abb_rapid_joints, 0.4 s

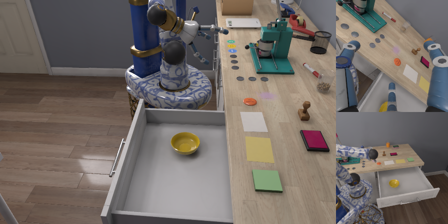R joints 19 -30 -25 136 47 84 -20, 291 14 369, 47 72 -51, 85 -52 4, 140, tips 0 -78 147, 68 39 147, -68 39 147. Torso joints 456. Camera 1035 -788 837, -64 48 -59, 62 78 -4
MoveAbsJ [19.2,-29.9,-24.7,135.9,46.7,84.2,-20.2], vmax, fine, tool0;
g_MoveTo 140.4;
Set_thumb [0.0,-78.3,147.0];
Set_index [67.7,39.0,147.1];
Set_middle [-67.7,39.0,147.1];
Set_torso [455.6];

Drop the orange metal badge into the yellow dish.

MoveAbsJ [21.0,-29.0,-10.4,135.8,44.7,70.6,-6.5], vmax, fine, tool0;
g_MoveTo 108.2;
Set_thumb [0.0,-64.7,146.9];
Set_index [51.0,29.8,147.0];
Set_middle [-50.9,29.8,147.0];
